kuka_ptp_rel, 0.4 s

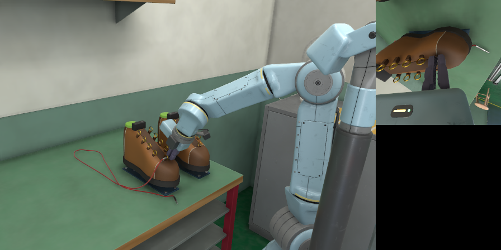R joints -58 -3 -40 123 -29 39 -69, 458 87 117, 48 0 -88, -88 -1 -48, 5. Torso joints 339. Base. Camera -193 708 563, 64 -68 -36, -71 -70 5

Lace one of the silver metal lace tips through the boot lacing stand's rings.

PTP_REL {A1 0.09, A2 2.05, A3 6.15, A4 -2.40, A5 -23.69, A6 17.20, A7 14.64}
GRIP(0.0)
